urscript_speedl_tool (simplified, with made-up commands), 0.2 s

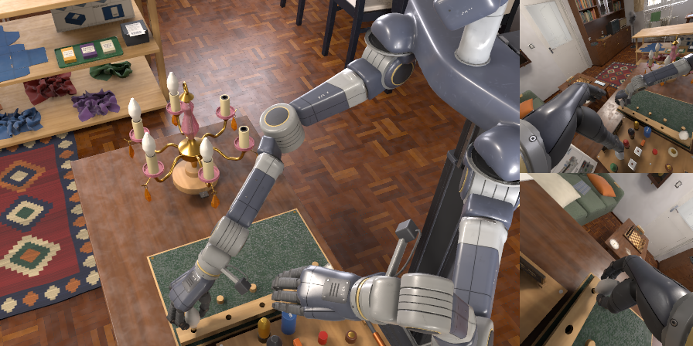R -151 1143 649, 0 100 -1, -84 0 -55, 28, tips 15 26 124, 24 68 125, 7 69 125, -10 40 58, -21 40 53. L 93 786 497, -7 91 42, 97 16 -20, 96, tips 15 12 123, 21 -106 124, 4 -106 125, -13 -107 122, -28 -104 102. Base. Camera 1217, 0 72 70, 100 0 0

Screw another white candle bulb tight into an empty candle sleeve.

right: speedl(in_tool([-0.042, -0.094, -0.128, 0.00, 0.00, -0.17]), a=5)
right: rq_move(221)
right: set_thumb([0.000, 0.000, 0.000])
right: set_index([0.000, 0.000, 0.000])
right: set_middle([0.000, 0.000, 0.000])
right: set_ring([0.000, 0.000, 0.000])
right: set_little([0.000, 0.000, 0.000])
left: speedl(in_tool([0.000, 0.000, 0.000, 0.00, 0.00, 0.00]), a=5)
left: rq_move(0)
left: set_thumb([0.000, 0.000, 0.000])
left: set_index([0.000, 0.000, 0.000])
left: set_middle([0.000, 0.000, 0.000])
left: set_ring([0.000, 0.000, 0.000])
left: set_little([0.000, 0.000, 0.000])
set_base([0.000, 0.000, 0.00])
